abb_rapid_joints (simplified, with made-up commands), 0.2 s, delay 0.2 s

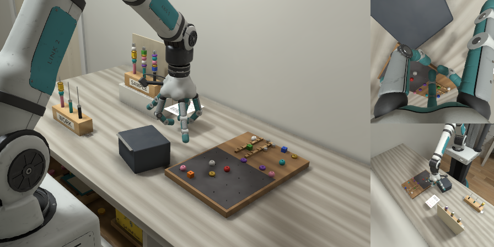R joints -15 29 98 0 53 31, 592 150 107, 0 0 -100, 96 -26 0, 21, tips 0 -19 132, 110 -36 132, 11 15 133, -11 15 132, -112 -37 129. Torso joints 615. Base. Camera -111 -565 622, 64 62 -46, 71 -70 3
MoveAbsJ [-15.5,28.9,98.2,0.4,52.8,30.6], v10, fine, tool0;
g_MoveTo 21.2;
Set_thumb [0.0,-18.5,132.2];
Set_index [110.3,-35.7,131.6];
Set_middle [10.9,15.4,132.5];
Set_ring [-10.8,14.8,132.2];
Set_little [-112.5,-36.7,129.4];
Set_torso [614.5];
Set_base [0.0,0.0,0.0];

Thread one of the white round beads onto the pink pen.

MoveAbsJ [-4.7,30.0,102.0,-0.1,47.9,23.9], v300, fine, tool0;
g_MoveTo 20.9;
Set_thumb [0.0,-18.6,132.2];
Set_index [113.6,-36.7,128.2];
Set_middle [10.8,15.4,132.5];
Set_ring [-10.9,14.9,132.2];
Set_little [-112.1,-36.0,130.4];
Set_base [0.0,0.1,0.0];
